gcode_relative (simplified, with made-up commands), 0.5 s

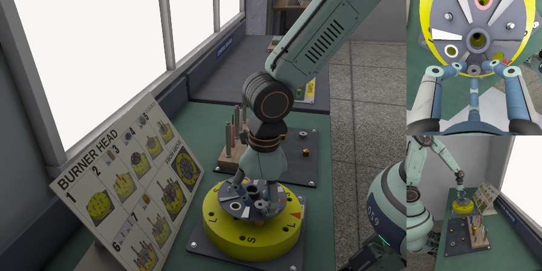R 395 32 970, 0 0 -100, -96 29 0, 33, tips 0 -25 147, 21 12 147, -22 12 146. Base. Camera 542 529 1448, -5 -86 -51, -99 9 -5

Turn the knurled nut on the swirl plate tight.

G91 G1 X0.3 Y0.2 Z-1.5 A0.0 B0.0 C8.0 S24.4
M100 (thumb) 0.0 5.5 0.0
M100 (index) -4.1 -3.1 0.0
M100 (middle) 3.3 -2.4 0.1
